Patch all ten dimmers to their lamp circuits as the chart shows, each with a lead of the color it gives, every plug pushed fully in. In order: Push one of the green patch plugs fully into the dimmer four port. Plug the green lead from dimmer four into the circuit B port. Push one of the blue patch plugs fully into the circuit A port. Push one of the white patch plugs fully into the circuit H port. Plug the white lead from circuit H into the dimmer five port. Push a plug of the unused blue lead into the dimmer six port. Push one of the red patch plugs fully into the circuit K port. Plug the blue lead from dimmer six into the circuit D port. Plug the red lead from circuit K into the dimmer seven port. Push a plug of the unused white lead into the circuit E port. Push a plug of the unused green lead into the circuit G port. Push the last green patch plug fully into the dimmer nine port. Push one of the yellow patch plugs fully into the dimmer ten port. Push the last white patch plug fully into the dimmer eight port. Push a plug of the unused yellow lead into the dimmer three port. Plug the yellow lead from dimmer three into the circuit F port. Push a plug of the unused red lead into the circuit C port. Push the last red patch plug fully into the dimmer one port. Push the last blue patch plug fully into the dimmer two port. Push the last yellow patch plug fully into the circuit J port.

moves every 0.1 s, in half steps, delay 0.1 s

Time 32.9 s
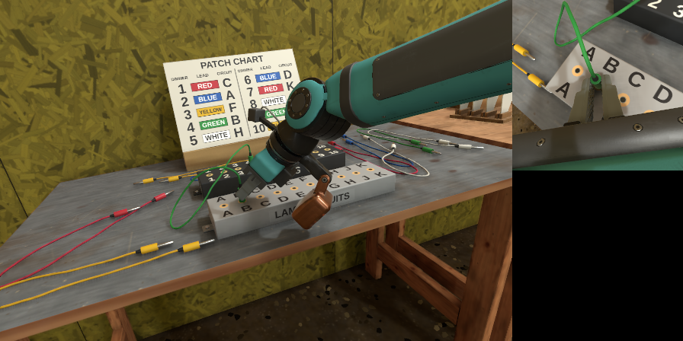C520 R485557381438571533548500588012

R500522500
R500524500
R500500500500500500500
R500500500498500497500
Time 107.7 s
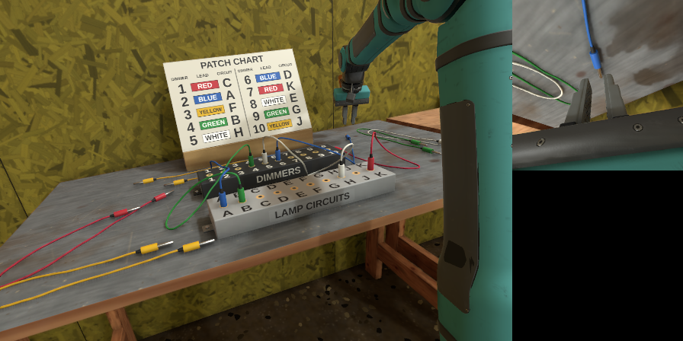C520 R579556505503594533401500511018

R501498497502500499510
R499500498508500497500
R499504498517500496500
R500514500533500495500
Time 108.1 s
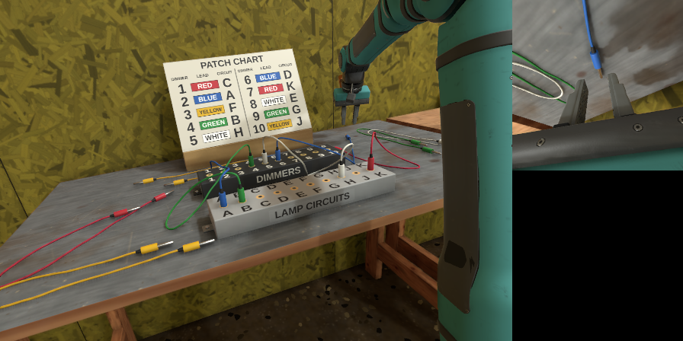C520 R579556505504594534401500511028

R500526500547500495500
R501538502560498494500
R501548502565498493500
R500548500556498494500
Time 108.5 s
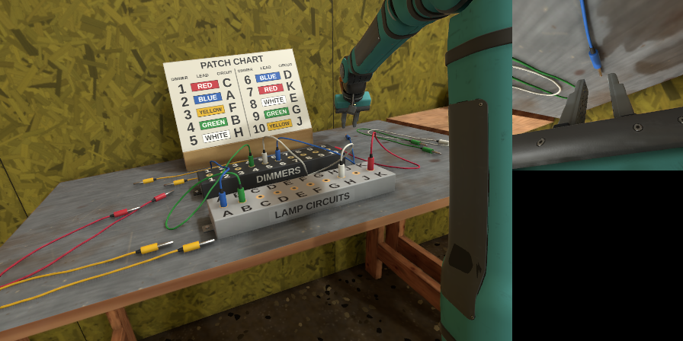C520 R579560506506585552401500511028

R497544499540500495500
R496534498525500498500
R496524498
R499514498
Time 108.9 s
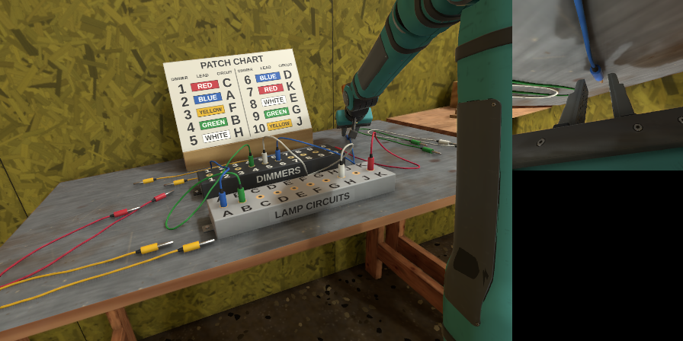C520 R579567506508569572401500511028

hold
hold
hold
hold
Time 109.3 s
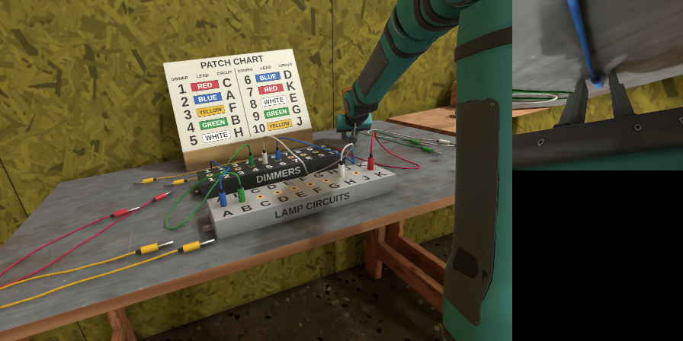C520 R579569506508567574401500511028

R501498497500500500472
hold
hold
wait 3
R501484497496500501500
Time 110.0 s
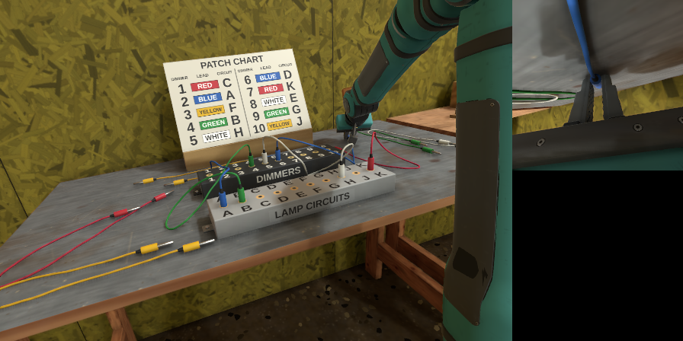C520 R579569506508567574401500511012

R499466496488500501500
R497430492475506502500
R496398486467512505500
R493366476459522508500
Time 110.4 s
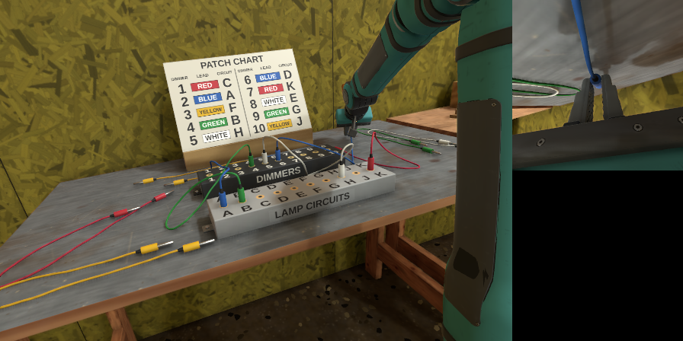C520 R579564506509572569401500512012

R491346465458532509500
R489342454461540509500
R485350445463546510500
R481368428467550512500
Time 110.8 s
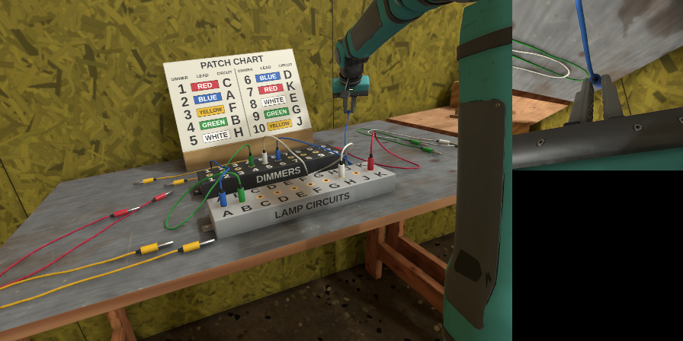C520 R577539500515587547405500531012

R476388410467552515500
R473414391468552517500
R467438373469550518500
R458462357470550520500
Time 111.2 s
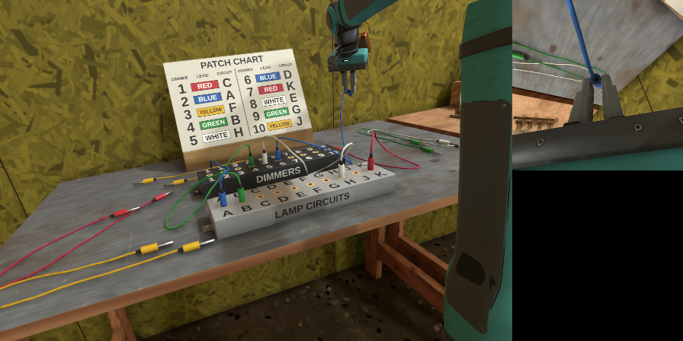C520 R574525488518594529415499553012

R451480346471550524500
R439490339472552526500
R427496342474552529500
R411500348475554531500
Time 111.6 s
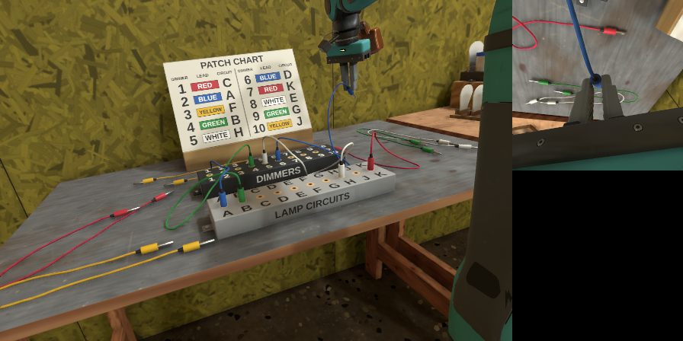C520 R567522465511599511433499574012

R398500354478554532500
R388500363480554535500
R378500370483552535500
R372500376485552536500
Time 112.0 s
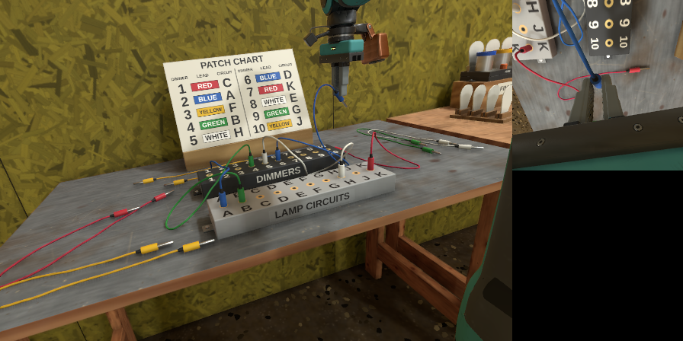C520 R551522443495600498457499590012

R369500378488552537500
R370500380491552537500
R372500376495552539500
R381500370498552540500
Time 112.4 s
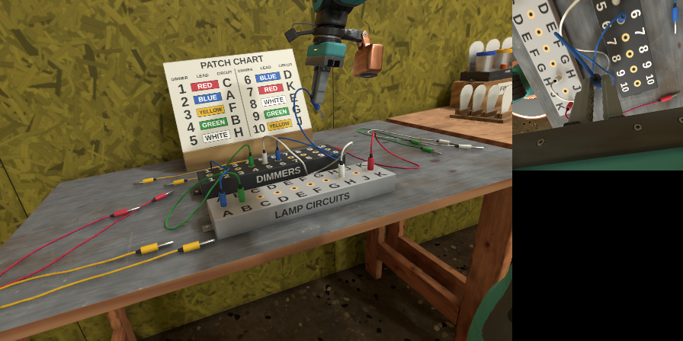C520 R531522424476597497484499599012

R389500365500552540500
R400506360502552539500
R410514360505552540500
R427532378507550539500
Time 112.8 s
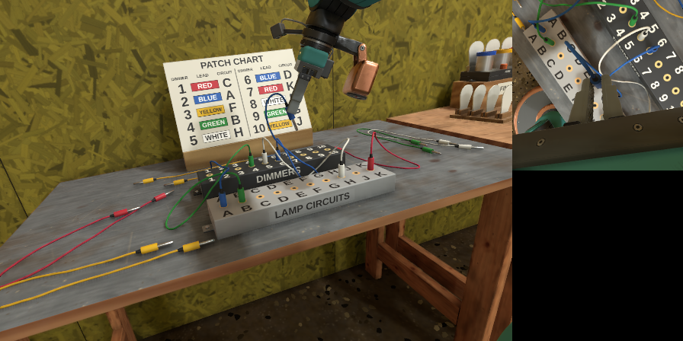C520 R514522403457590506512499599012

R444552400509548535500
R464582435509544532500
R478602459509538528500
R490610481509530521500
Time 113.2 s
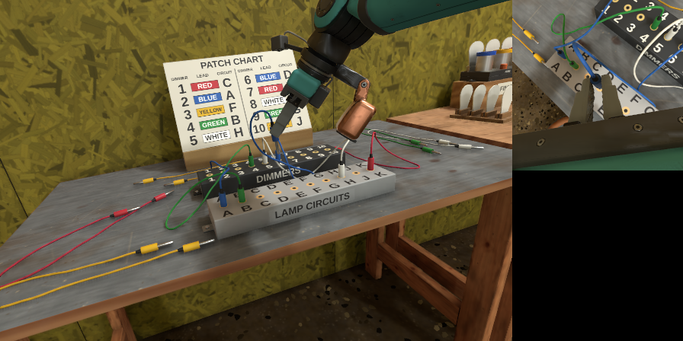C520 R505530388445580523537499593012

R496602491507522514500
R499578496
R501552497
hold
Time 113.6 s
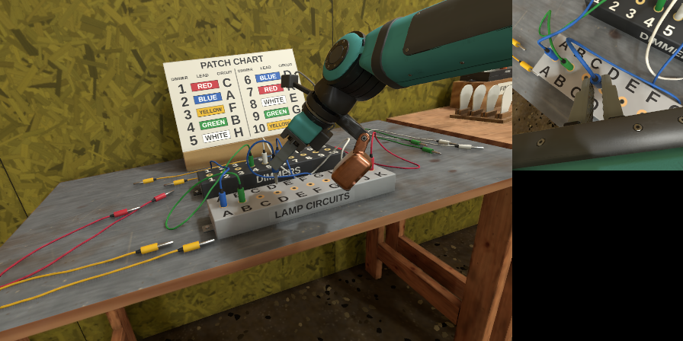C520 R504546387441574532547499588012

hold
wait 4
R501500502
hold
R502502503
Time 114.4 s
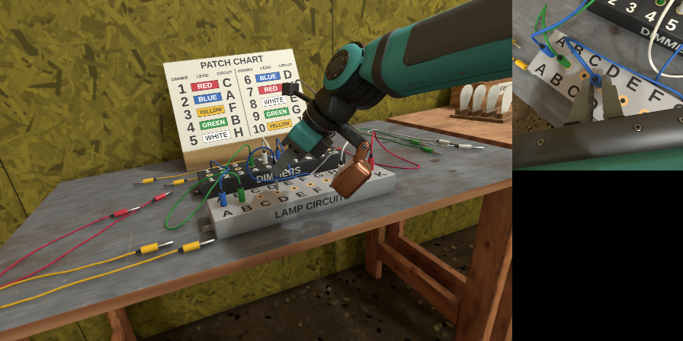C520 R504548387441574532548499588012

hold
hold
hold
hold
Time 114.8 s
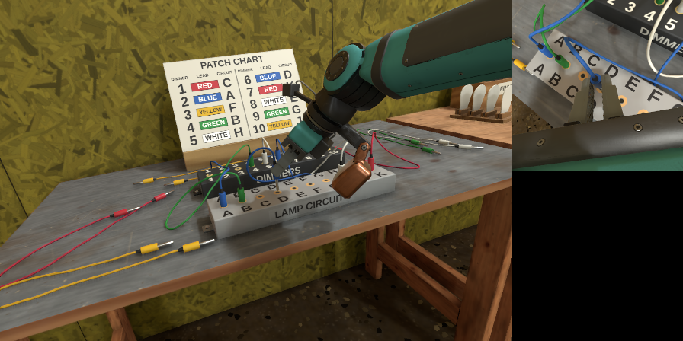C520 R504548387442574532548499588012

R500500500
R500504500499500503500
R500510500
R502512499
R502514499
R502512499
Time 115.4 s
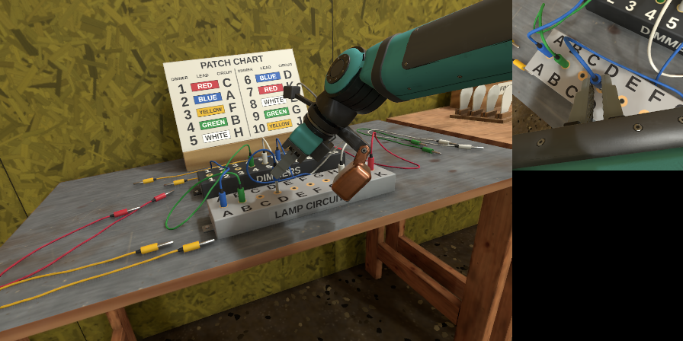C520 R504550387441574532548500588012

R500514500
R500514500
R500514500
R500514500
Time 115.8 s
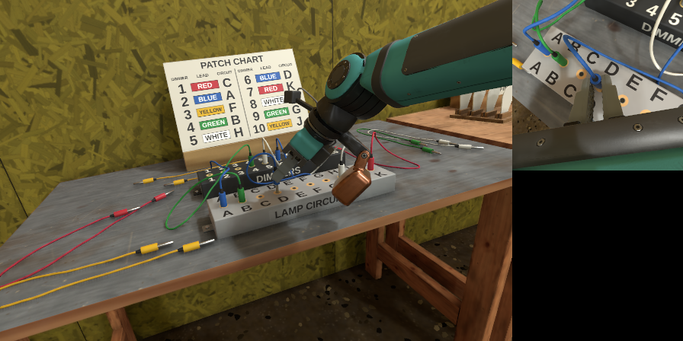C520 R504552387441574532548500588012

R500516500
R500516500
R500516500
R500516500
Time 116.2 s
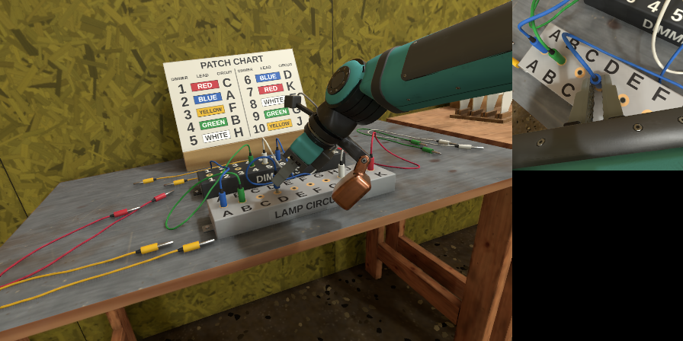C520 R504554387440574532548500588012

R500518500
R500520500
R500522500
R498522501
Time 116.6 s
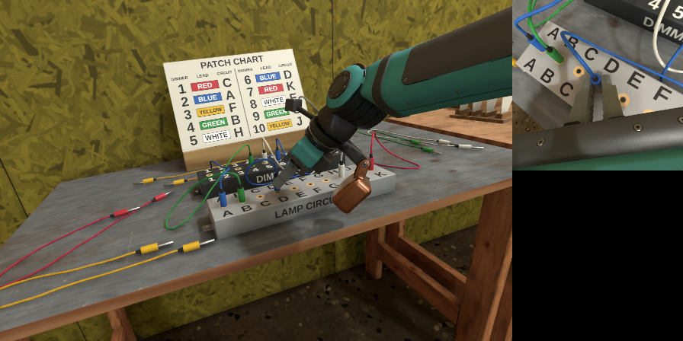C520 R504555387440573532548500588012

R498522501
R498520501
R498524501
hold
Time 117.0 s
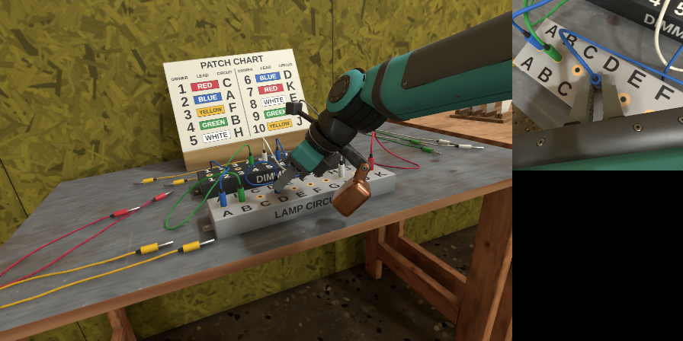C520 R504557387440573533548500588012

R498500501500500500500
R500500500498500497500
hold
hold
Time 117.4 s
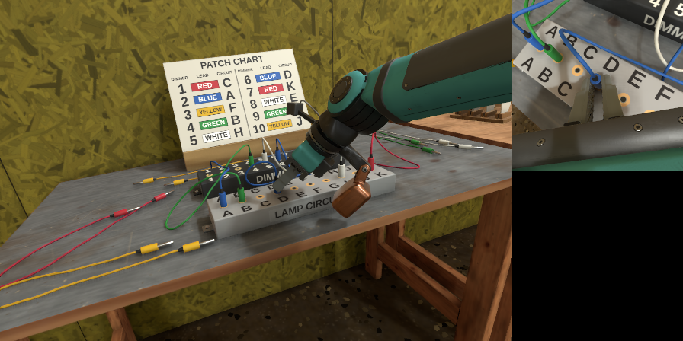C520 R504557387439572533548500588012

hold
hold
R500500500499500498510
R500500500499500498506
hold
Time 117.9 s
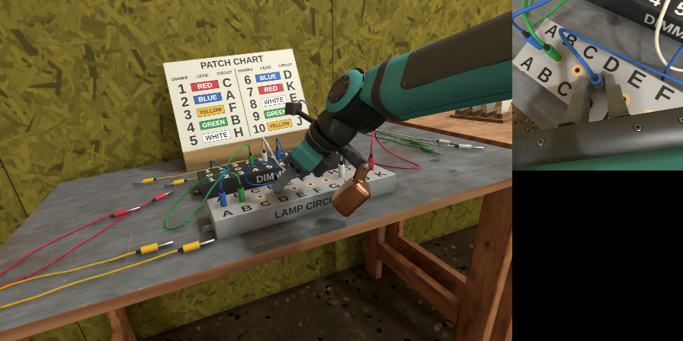C520 R504557387440573532548500588020

R505490497
R512478492499500498500
R521448491497498495500
R529416493494492487500
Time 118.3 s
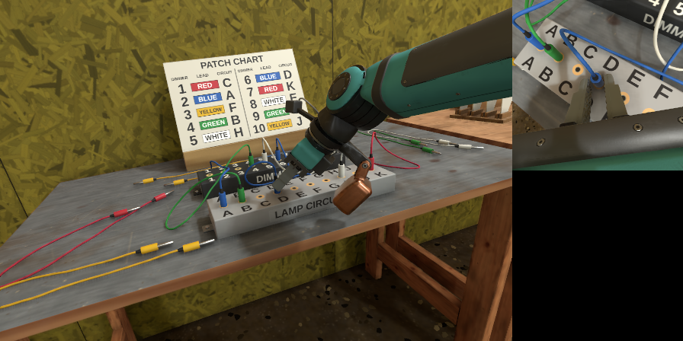C520 R505555386441574532548500588018

R531386499490484478500
R527366508485478467500
R527370523484470461500
R528384539484462461500
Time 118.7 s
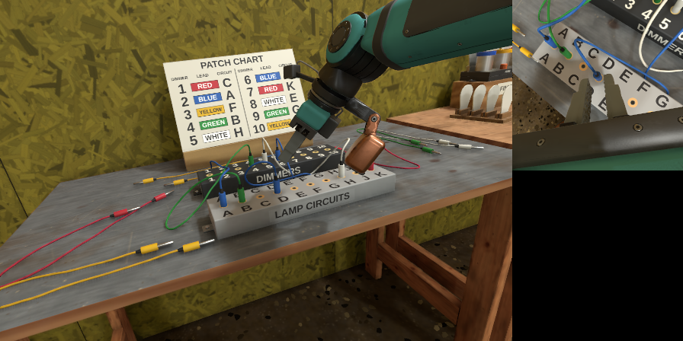C520 R509538386448582523540500592018

R538408561486452461500
R551428584489440462500
R562448605493428464500
R571466618498420468500
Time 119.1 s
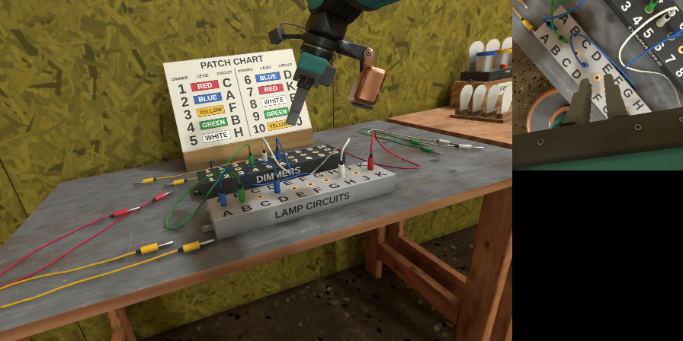C520 R515524396463593506515500599018

R577482627500416471500
R580492629504416473500
R582498631506416477500
R582500631509416477500
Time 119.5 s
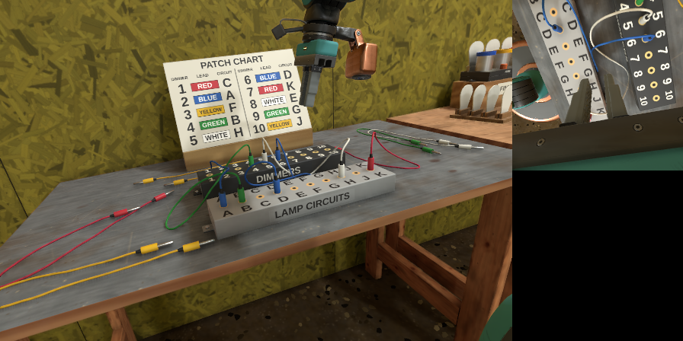C520 R527520415479597493471501596018

R581500633512416478500
R581500633516416480500
R580502632517416482500
R577506627518416483500
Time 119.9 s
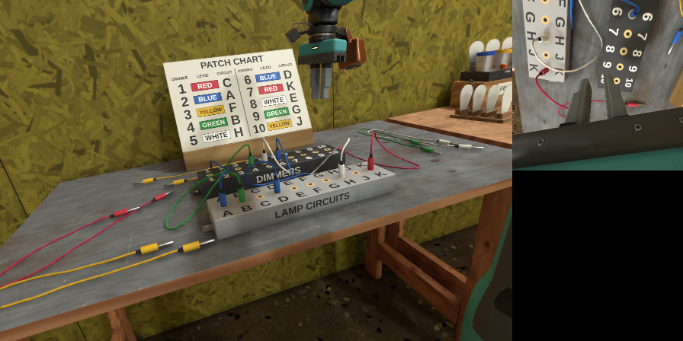C520 R539521436493599493433501574018

R573518622522416486500
R569530615524416486500
R565550606528416488500
R558568596531418492500
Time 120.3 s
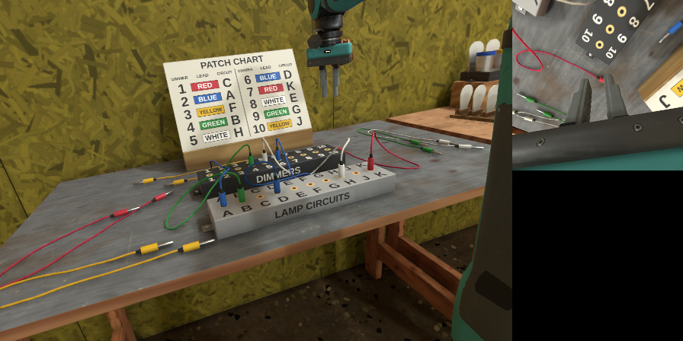C520 R550523455502600502407501537018

R551588584531420496500
R542602571532422498500
R533614557532426501500
R527618544531432503500
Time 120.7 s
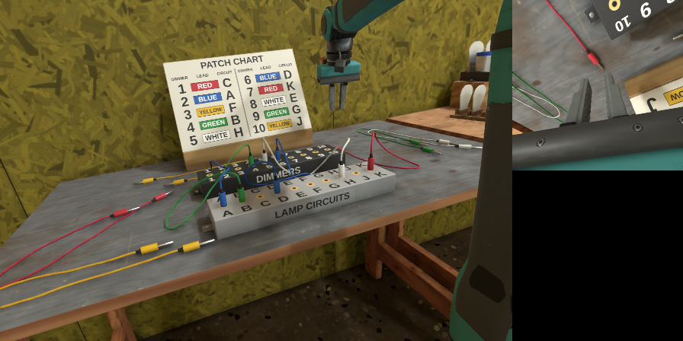C520 R558537468499598518400500495018

R521604532525444505500
R514582522521458506500
R508552512512474504500
R503526505508486502500
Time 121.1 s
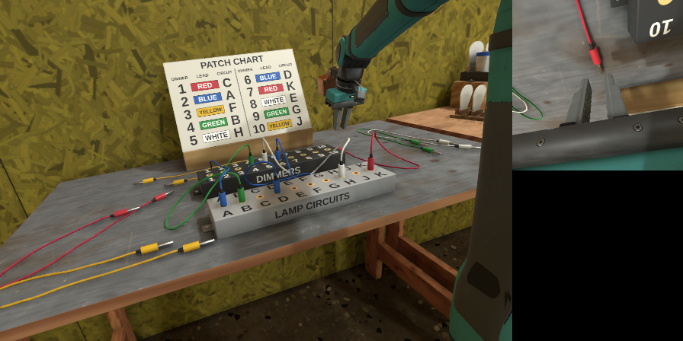C520 R561553474490595529406500466018

hold
hold
hold
hold
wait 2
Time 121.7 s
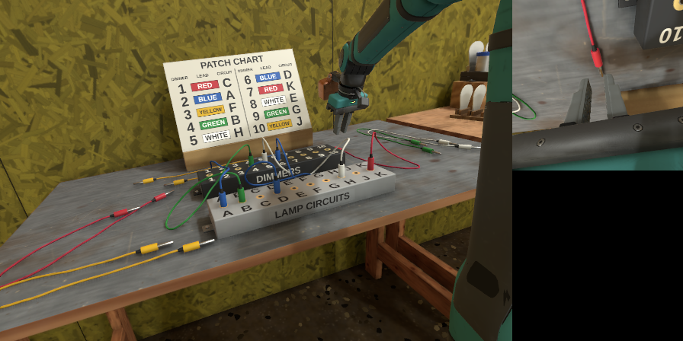C520 R562555474488594531407501462018

R498496494
hold
hold
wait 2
R499500498505500504510
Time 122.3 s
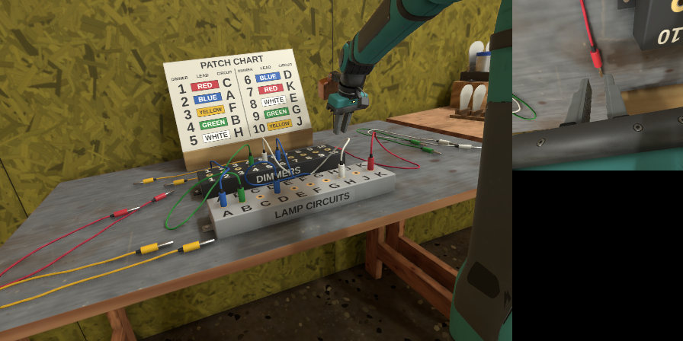C520 R562555474488594531407501462018

R497506499514500507500
R497516499532500515500
R497526502545498521500
R497534502553500522500
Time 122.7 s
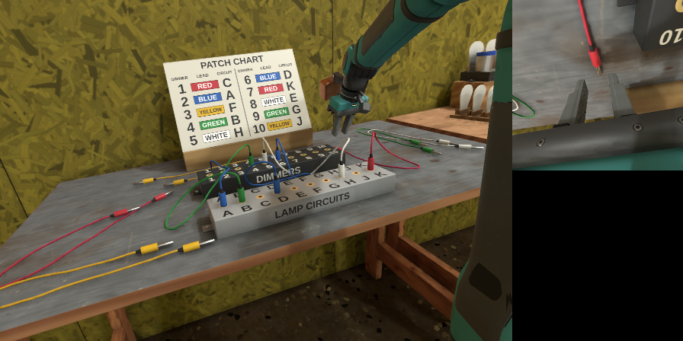C520 R561557474484590539408500462028

R499538503553500522500
R501542502549502520500
R503542501542502516500
R503542498531502511500
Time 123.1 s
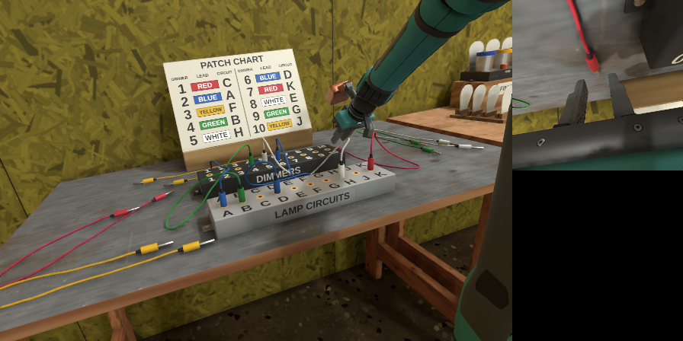C520 R561563475473574562408499461028

R503534498521502506500
R501524497512500504500
R501512497
hold
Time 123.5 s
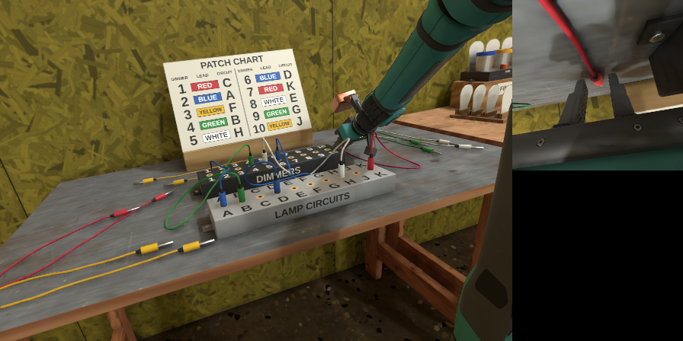C520 R561569475471565570408500462028

R501500497
hold
hold
R499498498500500500472
hold
